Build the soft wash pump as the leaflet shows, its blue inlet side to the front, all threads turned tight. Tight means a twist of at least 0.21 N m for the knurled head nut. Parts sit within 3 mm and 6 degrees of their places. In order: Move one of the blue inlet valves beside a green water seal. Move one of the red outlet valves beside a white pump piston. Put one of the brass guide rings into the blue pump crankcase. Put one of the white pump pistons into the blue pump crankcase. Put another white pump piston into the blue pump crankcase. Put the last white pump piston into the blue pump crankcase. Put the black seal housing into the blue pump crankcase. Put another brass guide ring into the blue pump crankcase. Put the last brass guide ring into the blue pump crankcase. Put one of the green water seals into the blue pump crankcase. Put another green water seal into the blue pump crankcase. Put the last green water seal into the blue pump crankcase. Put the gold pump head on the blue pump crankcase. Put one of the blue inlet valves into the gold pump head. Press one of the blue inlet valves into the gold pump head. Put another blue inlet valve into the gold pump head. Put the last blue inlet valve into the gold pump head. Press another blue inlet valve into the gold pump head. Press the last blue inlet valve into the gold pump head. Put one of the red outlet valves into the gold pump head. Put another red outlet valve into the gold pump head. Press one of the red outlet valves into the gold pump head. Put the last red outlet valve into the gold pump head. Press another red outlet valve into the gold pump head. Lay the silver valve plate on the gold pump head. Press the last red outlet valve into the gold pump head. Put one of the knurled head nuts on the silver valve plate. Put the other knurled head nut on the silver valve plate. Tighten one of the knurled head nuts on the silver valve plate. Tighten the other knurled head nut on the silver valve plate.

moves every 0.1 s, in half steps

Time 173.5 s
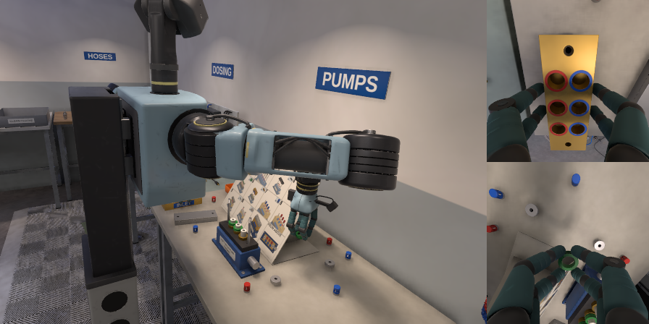C519 R548619442500600500445500417006t519489630i519512630m481512630r481488630e555544369 L440644540500600500550500413056t519536631i519463631m481463631r481537632e379548531

R481472510499454502500 Lt500494500i500506500m500506500r500493500
R480482512500452500500 L501506498500498500500t500491498i500514497m500514497r500486497
R477488513500452500500 Lt500478494i500533490m500533490r500467490
R475490514500452500500 Lt500467487i500548477m500548477r500452477
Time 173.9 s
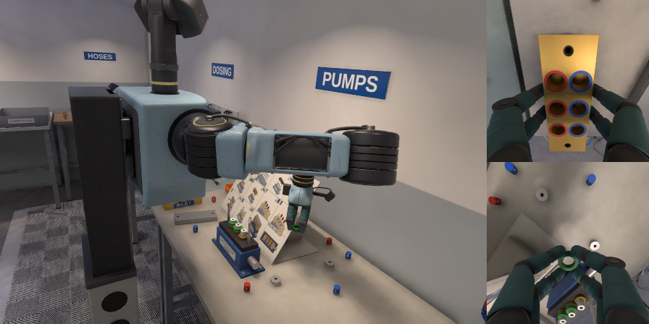C519 R545615444500600500469500405006t519489630i519512630m481512630r481488630e556543371 L440644540500600500550500414049t519533631i519467631m481467631r481533631e379548531

R474494515500452500500e501478514 L501504498t500467487i500548476m500548476r500452477
R472496514500452500500e500474521 L501502498t500469488i500547477m500547477r500454478
R471500516500452500500e501478519 L501498498t500470490i500546479m500545479r500456480
R472500514500452500500 L501490498t500471491i500545480m500544480r500457481
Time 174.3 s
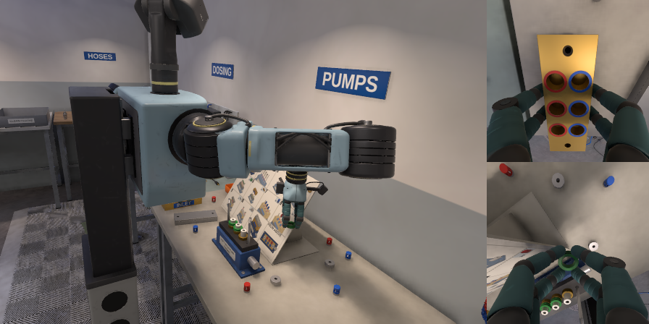C519 R541614446500600500497500400006t519489630i519512630m481512630r481488630e556541374 L440644540499600500551501414049t519532630i519467631m481467631r481533631e379548531

R472502514502452501500 L501480498
R473502513502452501500 L502470496t499472491i500544481r500458482
R473504513502452501500 L502464496m500543481
R473506513500452500500 L502464496i500543481
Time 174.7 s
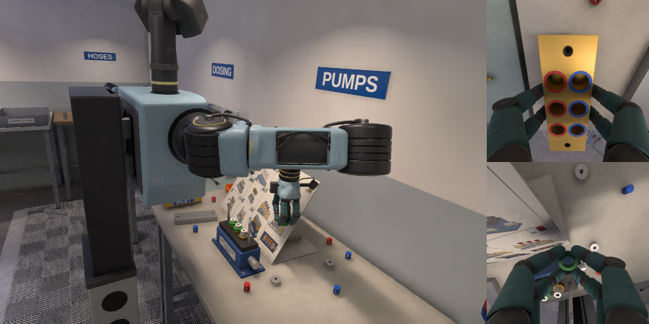C519 R536614449500600500524500403006t519489630i519512630m481512630r481488630e556542378 L440640540500600500551500414049t518532630i519467631m481467631r481533631e377547529

R473508513500452500500 L502466496t500472491
R472508514500452500500
R472508514502452501500
R473508513502452501500
